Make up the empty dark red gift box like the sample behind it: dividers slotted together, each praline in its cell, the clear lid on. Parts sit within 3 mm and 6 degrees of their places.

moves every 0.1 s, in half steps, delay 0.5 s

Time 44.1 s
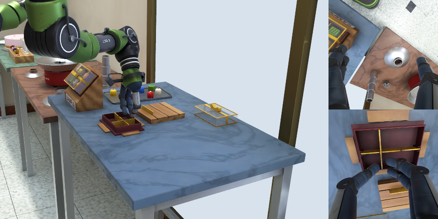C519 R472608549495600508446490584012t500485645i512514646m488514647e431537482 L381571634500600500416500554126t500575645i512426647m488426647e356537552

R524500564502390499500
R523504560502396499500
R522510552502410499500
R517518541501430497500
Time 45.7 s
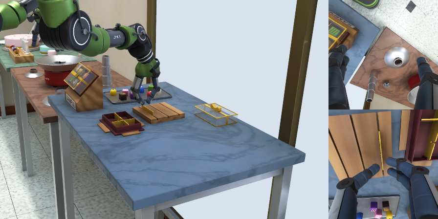C519 R483607576492600495415491448012t500485645i512514646m488514647e437534493 L381571634500600500416500554126t500575645i512426647m488426647e356537552

Rt500503501i500497501m500495500
Rt500504501i500496501m500494500
Ri500495500
R499500496t500506500i500494500m500494500
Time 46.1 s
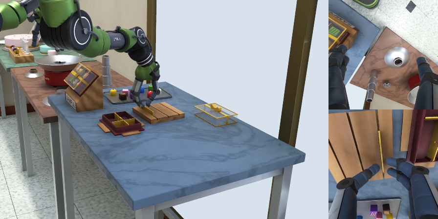C519 R483610576492600495415490448012t500485645i512514646m488514647e437534493 L381571634500600500416500554126t500575645i512426647m488426647e356537552

Rt500506500i500494500m500494500
Rt500506500i500495500
Rt500504498i500497498m500496498
Rt500508495i500494496m500494496
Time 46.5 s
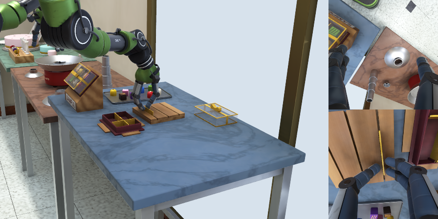C519 R483612577492600495415490448007t500487646i512511647m488510647e437534494 L381571634500600500416500554126t500575645i512426647m488426647e356537552

R499498498t500511493i500492495m500491495
R499488498t500510495m500492496
R499476498i500492497m500491497
R499460498t500510496m500491496
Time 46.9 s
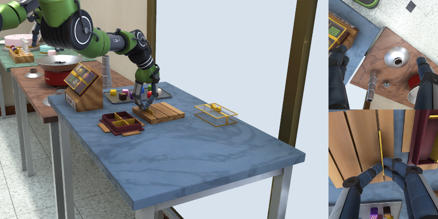C519 R483612576492600495415491448000t500491647i512507648m488507648e437534494 L381571634500600500416500554126t500575645i512426647m488426647e356537552

R499450496500504500500
R490450487500528500500
R480458475500556500500
R470474463500584500500
R465488456500600500500
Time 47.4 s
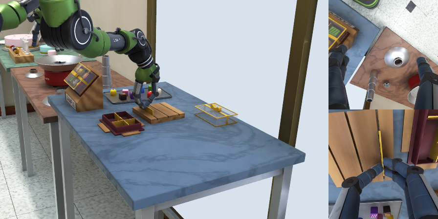C519 R483611576492600495415490448000t500492645i512507646m488506647e437534493 L381571634500600500416500554126t500575645i512426647m488426647e356537552

R462498453500608500500
R462504453500610500500
R462508453498610501500
R462510453498610501500
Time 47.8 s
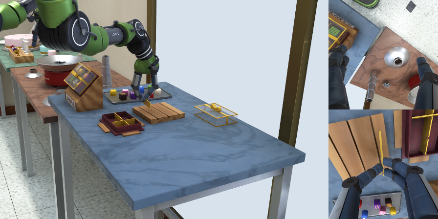C519 R482603575491600496409490460000t500492645i512507646m488506646e436535491 L381571634500600500416500554126t500575645i512426647m488426647e356537552

R462512453498604501500
R465514456498598501500
R472518465498578501500
R479520473498558501500
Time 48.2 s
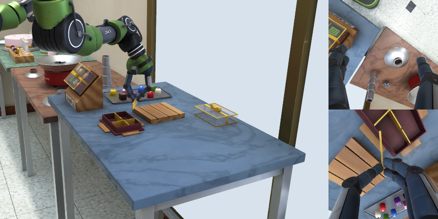C519 R475602568490599503402490518000t500492645i512507646m488506646e433535489 L381571634500600500416500554126t500575645i512426647m488426647e356537552

R488516483500534500500
hold
R499502496500506500500
hold
